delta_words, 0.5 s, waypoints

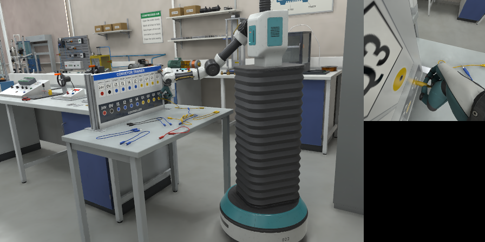R -177 391 2220, -60 80 -1, 55 42 72, 0, tips 17 37 105, 18 57 108, 7 45 63, -10 43 56, -22 42 51. Base. Camera 1256, -1 25 97, 100 6 0

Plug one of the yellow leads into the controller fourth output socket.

R left 9 up 5 away 7 tipaway 0t505525482i506475480m500500501r500500500l500500500 B500500500
